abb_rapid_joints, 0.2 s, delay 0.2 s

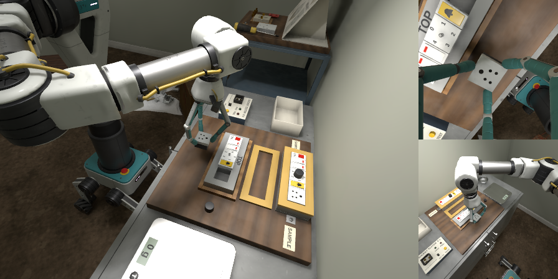R joints 92 38 -81 93 -92 98 49, 544 -112 104, -3 -1 -100, -99 -10 3, 48, tips 0 -29 198, 27 14 199, -28 15 199. Torso joints 271. Camera 721 -573 560, -23 69 -69, 93 37 6
MoveAbsJ [91.6,38.1,-81.1,93.2,-92.2,97.9,49.3], vmax, fine, tool0;
g_MoveTo 47.8;
Set_thumb [0.0,-28.7,198.5];
Set_index [27.3,14.4,199.2];
Set_middle [-27.7,14.6,199.1];
Set_torso [270.8];

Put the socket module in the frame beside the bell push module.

MoveAbsJ [93.3,36.4,-81.2,73.5,-91.6,100.7,33.2], vmax, fine, tool0;
g_MoveTo 33.0;
Set_thumb [0.0,-24.6,197.7];
Set_index [17.8,10.6,197.2];
Set_middle [-18.1,10.9,197.2];
